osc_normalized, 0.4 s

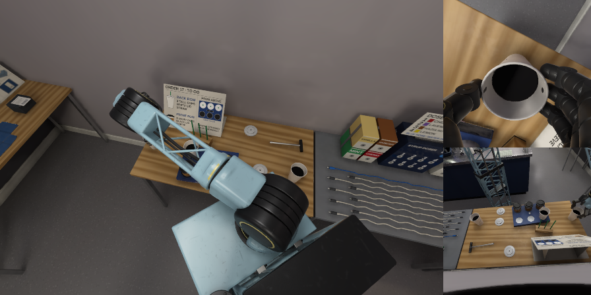R 887 187 117, 0 0 -100, 94 -34 0, 80, tips 0 -57 176, 30 40 178, 0 47 178, -30 41 178. Base. Camera 1 169 1175, 47 -26 -84, -49 -87 0

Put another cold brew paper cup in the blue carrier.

[-0.003, 0.003, 0.007, 0.000, 0.000, 0.000, 0.18, 0.000, 0.034, -0.001, 0.000, -0.009, -0.002, 0.000, -0.040, 0.002, 0.000, -0.006, -0.002, 0.000, 0.000, 0.000]
